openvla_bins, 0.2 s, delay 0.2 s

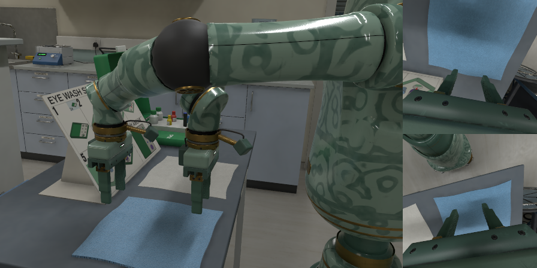R -1 136 697, -3 95 30, -24 28 -93, 55. L -190 123 732, -3 96 29, -22 28 -94, 55. Base. Camera 1249, 3 -95 -30

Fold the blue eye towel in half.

127 142 131 128 131 129 127 125 141 134 128 132 129 127 128 128 128
